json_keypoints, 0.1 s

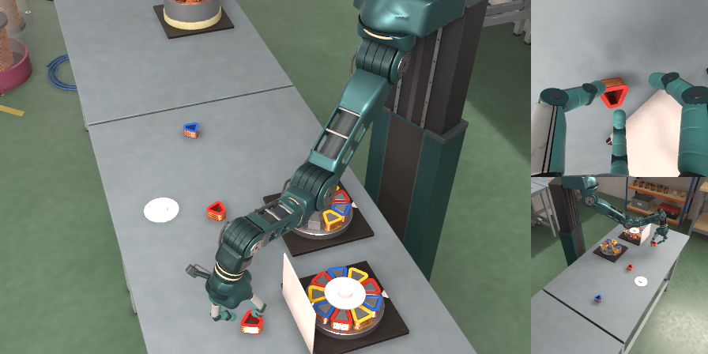R 599 93 60, -32 -2 -95, -93 17 32, 56, tips 0 -29 153, 43 25 154, -26 15 153. Base. Camera 1229 840 1296, -51 -55 -66, -74 68 0
{"arm": {"points": [637.9, 95.1, 173.6, 634.5, 86.2, 48.1, 563.7, 98.9, 72.0], "thumb": [0.0, -29.1, 152.6], "index": [43.1, 24.9, 153.8], "middle": [-25.8, 14.9, 152.8]}, "base": [0.0, 0.0, 0.000]}

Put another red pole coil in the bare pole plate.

{"arm": {"points": [637.9, 95.1, 173.0, 632.2, 86.6, 48.4, 566.1, 98.5, 70.6], "thumb": [0.0, -14.1, 152.6], "index": [30.1, 16.9, 154.8], "middle": [-43.8, 24.9, 154.8]}}
